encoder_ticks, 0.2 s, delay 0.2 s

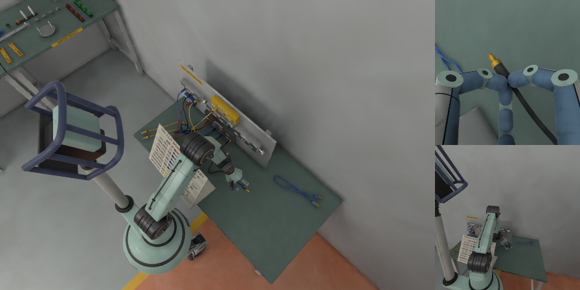R joints -4 41 119 -78 37 -27, 434 -115 857, 12 -58 -80, -22 77 -59, 3, tips 0 -9 130, 11 4 132, -8 2 133. Torso joints 304. Base. Camera 66 -338 2278, 28 32 -90, 72 -69 -2
2001,2509,3406,1157,2475,1737,3,0,-9,130,11,4,132,-8,2,133,304,0,0,2048

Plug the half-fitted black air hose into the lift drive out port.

1942,2382,3498,1011,2463,1624,0,0,-5,128,-2,-2,124,6,-3,123,304,0,0,2048
